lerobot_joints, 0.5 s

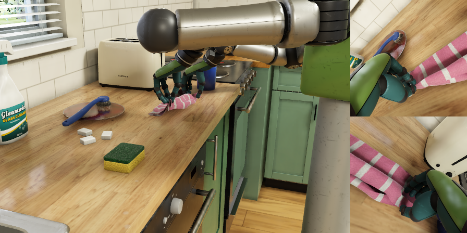R joints 49 33 -60 109 30 -78 50, 552 -85 15, 2 1 -100, 98 21 2, 27, tips 15 26 124, 21 69 125, 4 67 125, -12 68 121, -27 69 109. L joints 86 42 -99 120 44 -85 98, 509 144 59, 0 1 -100, -97 -25 0, 0, tips 15 -34 124, 21 -46 124, 4 -46 124, -13 -47 122, -28 -49 109. Camera -150 1097 391, 52 -79 -32, -83 -55 1
{"right_j1.pos": 49.0, "right_j2.pos": 33.4, "right_j3.pos": -60.1, "right_j4.pos": 108.6, "right_j5.pos": 30.2, "right_j6.pos": -78.1, "right_j7.pos": 50.1, "right_grip.pos": 29, "right_thumb_x.pos": 14.8, "right_thumb_y.pos": 25.6, "right_thumb_z.pos": 124.4, "right_index_x.pos": 21.0, "right_index_y.pos": 68.9, "right_index_z.pos": 125.3, "right_middle_x.pos": 4.0, "right_middle_y.pos": 67.3, "right_middle_z.pos": 125.2, "right_ring_x.pos": -12.0, "right_ring_y.pos": 67.9, "right_ring_z.pos": 121.3, "right_little_x.pos": -27.4, "right_little_y.pos": 69.3, "right_little_z.pos": 109.1, "left_j1.pos": 86.0, "left_j2.pos": 42.2, "left_j3.pos": -99.3, "left_j4.pos": 119.9, "left_j5.pos": 44.4, "left_j6.pos": -85.2, "left_j7.pos": 97.6, "left_grip.pos": 0, "left_thumb_x.pos": 15.2, "left_thumb_y.pos": -33.7, "left_thumb_z.pos": 123.9, "left_index_x.pos": 21.4, "left_index_y.pos": -45.9, "left_index_z.pos": 124.1, "left_middle_x.pos": 4.5, "left_middle_y.pos": -45.6, "left_middle_z.pos": 123.8, "left_ring_x.pos": -12.5, "left_ring_y.pos": -46.6, "left_ring_z.pos": 121.8, "left_little_x.pos": -27.6, "left_little_y.pos": -49.3, "left_little_z.pos": 108.9}

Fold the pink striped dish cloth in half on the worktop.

{"right_j1.pos": 48.1, "right_j2.pos": 34.1, "right_j3.pos": -60.3, "right_j4.pos": 109.5, "right_j5.pos": 29.8, "right_j6.pos": -78.0, "right_j7.pos": 50.6, "right_grip.pos": 11, "right_thumb_x.pos": 14.7, "right_thumb_y.pos": 33.9, "right_thumb_z.pos": 124.6, "right_index_x.pos": 21.0, "right_index_y.pos": 59.5, "right_index_z.pos": 125.5, "right_middle_x.pos": 4.0, "right_middle_y.pos": 57.8, "right_middle_z.pos": 125.2, "right_ring_x.pos": -12.6, "right_ring_y.pos": 60.0, "right_ring_z.pos": 121.3, "right_little_x.pos": -27.5, "right_little_y.pos": 59.3, "right_little_z.pos": 109.1, "left_j1.pos": 86.0, "left_j2.pos": 42.2, "left_j3.pos": -99.3, "left_j4.pos": 119.8, "left_j5.pos": 44.5, "left_j6.pos": -85.2, "left_j7.pos": 97.6, "left_grip.pos": 0, "left_thumb_x.pos": 17.0, "left_thumb_y.pos": -55.2, "left_thumb_z.pos": 115.9, "left_index_x.pos": 19.3, "left_index_y.pos": -35.1, "left_index_z.pos": 119.1, "left_middle_x.pos": 4.8, "left_middle_y.pos": -41.9, "left_middle_z.pos": 121.7, "left_ring_x.pos": -12.5, "left_ring_y.pos": -47.3, "left_ring_z.pos": 121.8, "left_little_x.pos": -27.7, "left_little_y.pos": -49.4, "left_little_z.pos": 108.9}
